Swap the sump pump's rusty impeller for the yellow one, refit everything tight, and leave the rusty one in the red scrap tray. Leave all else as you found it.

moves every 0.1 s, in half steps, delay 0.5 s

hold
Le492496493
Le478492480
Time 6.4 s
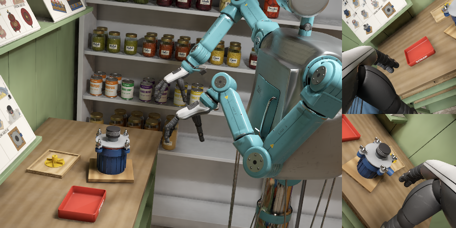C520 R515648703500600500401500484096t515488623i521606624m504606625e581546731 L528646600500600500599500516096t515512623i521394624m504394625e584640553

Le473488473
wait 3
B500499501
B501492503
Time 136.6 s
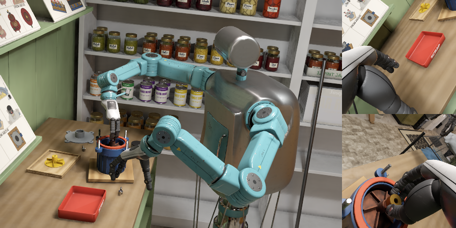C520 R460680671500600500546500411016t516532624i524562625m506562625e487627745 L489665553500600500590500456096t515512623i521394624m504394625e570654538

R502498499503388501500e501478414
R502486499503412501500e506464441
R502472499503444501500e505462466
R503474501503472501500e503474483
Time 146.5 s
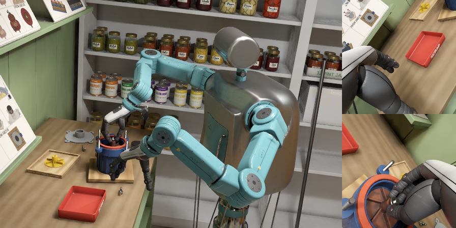C520 R461684671500600500403500476012t515532623i524558625m507559625e489621749 L489665553500600500590500456096t515512623i521394624m504394625e570654538

R502480499
R500472500
R500468504
R503464523
R504468547
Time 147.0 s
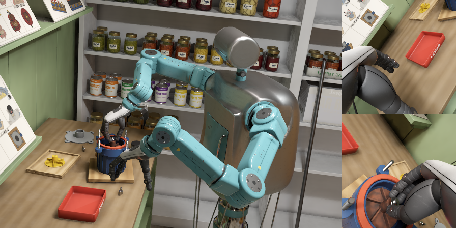C520 R461683671500600500403500476012t516532623i524558625m507559625e489620749 L489665553500600500590500456096t515512623i521394624m504394625e570654538

R507482575
R509500592
R510518598
R509534597
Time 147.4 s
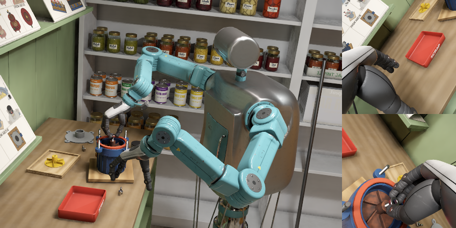C520 R461677671500600500403500476011t516532624i524558625m507559625e491617752 L489665553500600500590500456096t515512623i521394624m504394625e570654538

R508554586
R506570573
R505584558
R503592546
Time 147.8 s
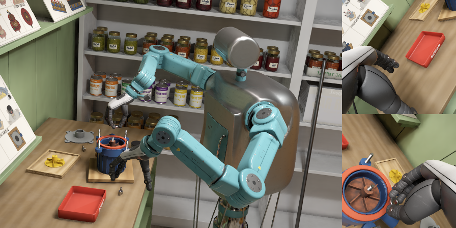C520 R463675688500600500403500476011t516532624i524558625m507558625e502621769 L489665553500600500590500456096t515512623i521394624m504394625e570654538

R503598532e511518508
R502598521e492512493
R501592511
R501580506
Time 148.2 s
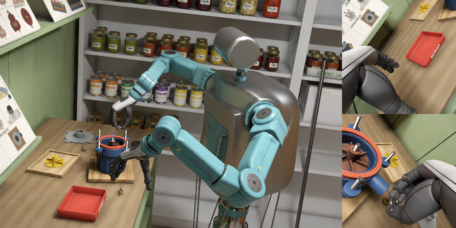C520 R464687705500600500403500476011t516532624i524558625m507558625e515628780 L489665553500600500590500456096t515512623i521394624m504394625e570654538

R501558502
R500536500
R502518499
hold
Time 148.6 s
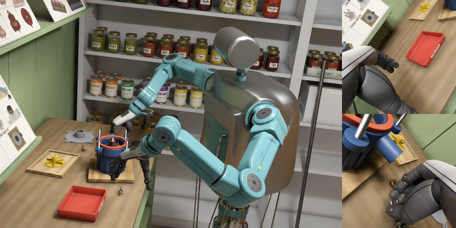C520 R465705711500600500403500476011t516532624i524558625m507558625e516631780 L489665553500600500590500456096t515512623i521394624m504394625e570654538

hold
Rt500506499i499496499m500497499
R500502500500498500500t500502500i500499500m500499500
Rt500499500i500501500m500501500
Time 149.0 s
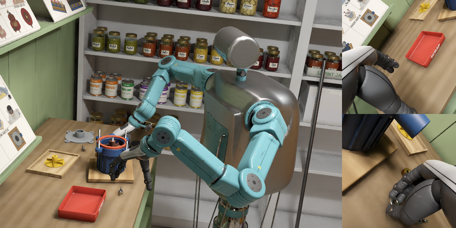C520 R465719712500600500403500476011t516532624i524558625m507558625e512634777 L489665553500600500590500456096t515512623i521394624m504394625e570654538

R500502500500498500500i500502500m500501500
Rt500498500i500503500m500502500
R498500501500498500500t500498500i500503500m500503500
R498496501t500494500i500508500m500508500
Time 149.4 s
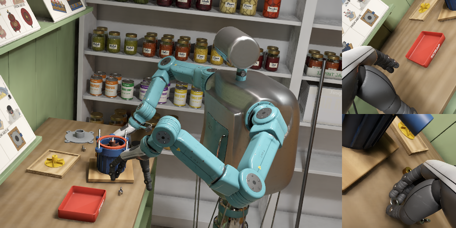C520 R465719712500600500403500476012t516531624i524557625m507559625e512634778 L489665553500600500590500456096t515512623i521394624m504394625e570654538

R500488500t500486500i500517500m500514500
R500462500500498500500t500489500i500514500
R499436498t500494500i500508500
R499412494500496500500
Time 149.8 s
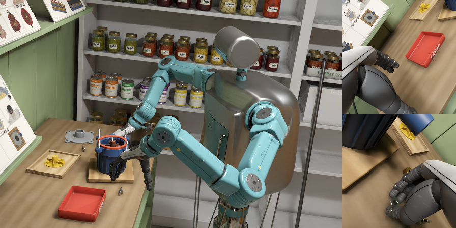C520 R465719712500600500403500475015t515530624i524559625m507560625e512634778 L489665553500600500590500456096t515512623i521394624m504394625e570654538

R501398488500492500500
R498394479502490499500
R496396466502492499500
R495402451500492500500
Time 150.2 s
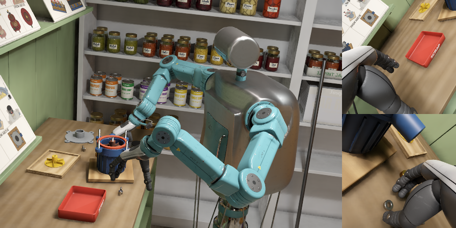C520 R465711712500600500404500473042t515518624i524575625m507574625e515632780 L489665553500600500590500456096t515512623i521394624m504394625e570654538

R494412436500492500500e453462465
R492430419500492500500e434454446
R492448405500492500500e431454430
R490470397499492498500
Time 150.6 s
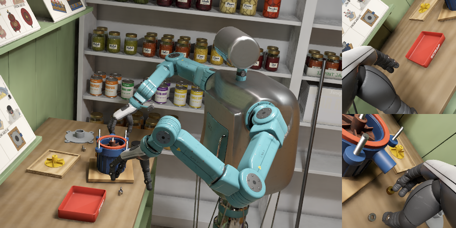C520 R464689707500600500405500468042t515518624i524575625m507575625e517628782 L489665553500600500590500456096t515512623i521394624m504394625e570654538

R489484394500492500500
R492504410500492500500
R496516435498494501500
R496514466
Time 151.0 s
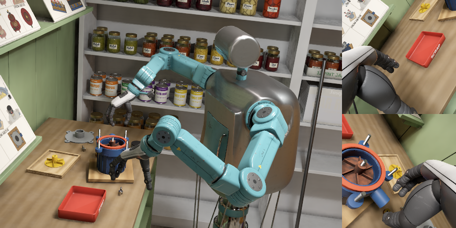C520 R463674691500600500407500462042t515518624i524575625m507575625e505620771 L489665553500600500590500456096t515512623i521394624m504394625e570654538

hold
hold
hold
R500518500t500505500i500495500m500495500
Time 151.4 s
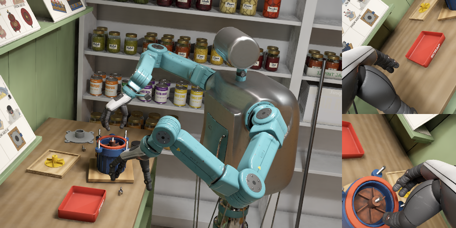C520 R461674672500600500410500457042t515518624i524575625m507575625e493616755 L489665553500600500590500456096t515512623i521394624m504394625e570654538

R500536500
R500542500m500495500e495514496
R498538501t500503500i500496500m500495500e496512497
R498532501t500503500i500496500m500495500e497514499
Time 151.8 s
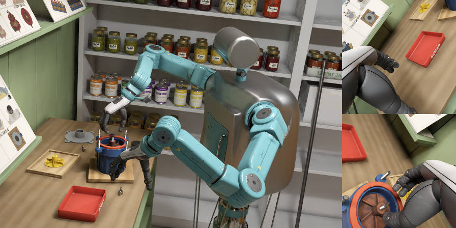C520 R461674671500600500410500457042t515518624i524575625m507575625e492617754 L489665553500600500590500456096t515512623i521394624m504394625e570654538

R500530500i500496500m500495500e497514499
R500520500t500503500i500495500m500495500e498504496
Rt500503500i500496500m500495500e499502498
Rt500503500i500495500m500495500
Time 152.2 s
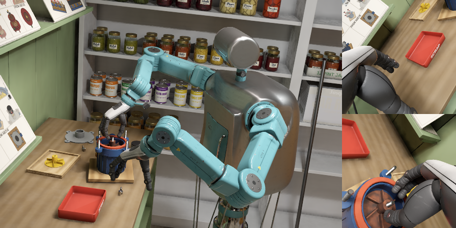C520 R460682671500600500410500457031t515523624i524570625m507569625e491620754 L489665553500600500590500456096t515512623i521394624m504394625e569654537

Rt500504500i500495500m500495500
Ri500495500m500495500
Rt499504500i500495500m499500500
Rt500504499i499498499m500497498
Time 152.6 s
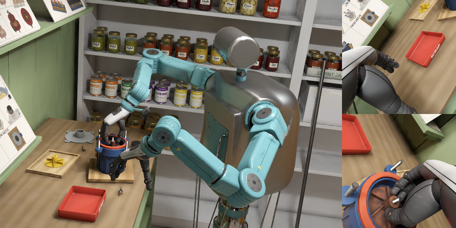C520 R460686671500600500410500457023t516526624i524565625m507563625e491621753 L489665553500600500590500456096t515512623i521394624m504394625e570654538

R503500501t501512497i498495498m499493497
Rt501516495i498493497m500491496
hold
Rt501514496i499492497
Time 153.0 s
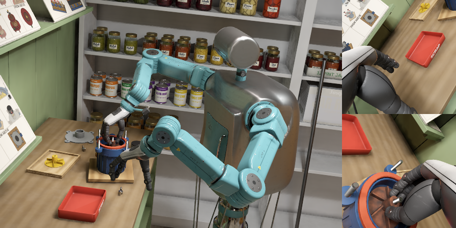C520 R460686671500600500410500457016t515529624i524560626m506560626e491621753 L489665553500600500590500456096t515512623i521394624m504394625e570654538

hold
Rt501517494i498490496m499490495
R500498500t502519493m499489495
R500494500t502521493i498489496
R500484500t501517495i498491497m499490496
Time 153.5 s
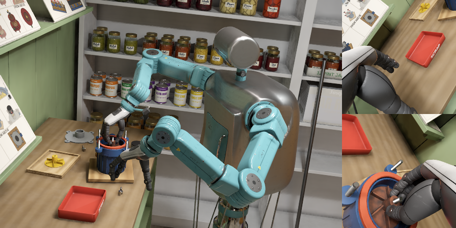C520 R461686671500600500410500457014t516531624i524560625m507559625e491621753 L489665553500600500590500456096t515512623i521394624m504394625e570654538

R502474499t501513496i499493498m499492497
R502466499
R500460500t501515495i499492497m500492496
R500456500t501517494i498490496m500490495
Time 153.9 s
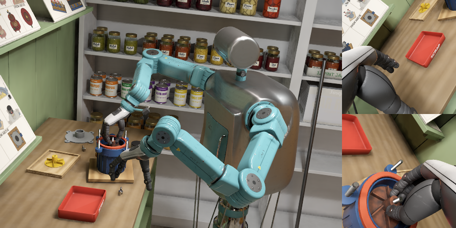C520 R460686671500600500410500457013t516531624i524559625m507559625e491621753 L489665553500600500590500456096t515512623i521394624m504394625e570654538

R500454500t501519494i498489496m499489495
R500452500t502520493m499489495
R501450497502498499500
R495454478502496499500t502521493e495470478
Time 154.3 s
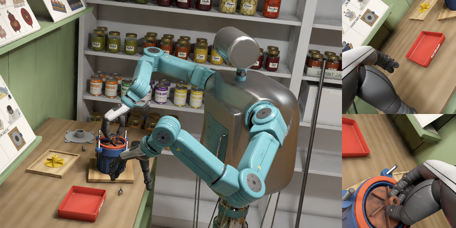C520 R461679671500600500410500457013t516531624i524560625m506559625e492619754 L489665553500600500590500456096t515512623i521394624m504394625e570654538

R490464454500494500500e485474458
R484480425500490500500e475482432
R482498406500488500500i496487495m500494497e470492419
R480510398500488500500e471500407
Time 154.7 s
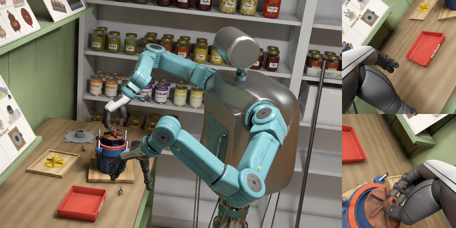C520 R461671671500600500410500457013t516531624i525559625m506558625e493616754 L489665553500600500590500456096t515512623i521394624m504394625e570654538

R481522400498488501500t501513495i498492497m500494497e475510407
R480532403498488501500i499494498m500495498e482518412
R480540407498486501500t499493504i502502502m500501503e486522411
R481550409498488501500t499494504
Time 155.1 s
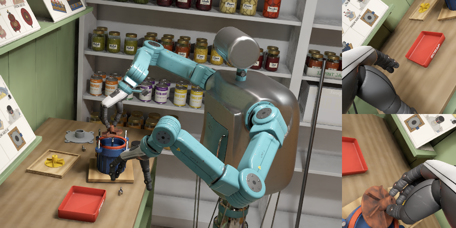C520 R457665656500600500413500451000t516540621i523555624m506552622e488610741 L489665553500600500590500456096t515512623i521394624m504394625e570654538

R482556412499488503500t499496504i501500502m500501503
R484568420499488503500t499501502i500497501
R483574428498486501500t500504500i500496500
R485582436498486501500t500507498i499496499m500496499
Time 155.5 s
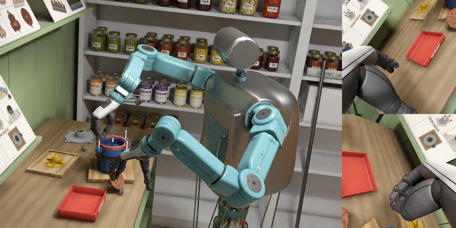C520 R453671636501600500418501443000t516543621i523553624m506550622e483613722 L489665553500600500590500456096t515512623i521394624m504394625e569654537

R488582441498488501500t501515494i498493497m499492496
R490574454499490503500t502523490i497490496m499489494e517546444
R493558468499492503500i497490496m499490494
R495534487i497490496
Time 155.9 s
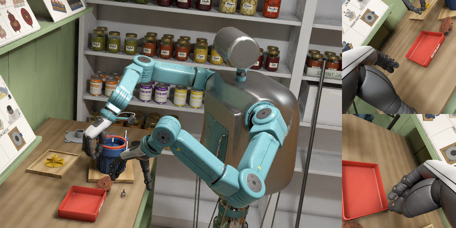C520 R449684618501600500423501436000t515540625i524552626m506551626e483623705 L489665553500600500590500456096t515512623i521394624m504394625e570654538

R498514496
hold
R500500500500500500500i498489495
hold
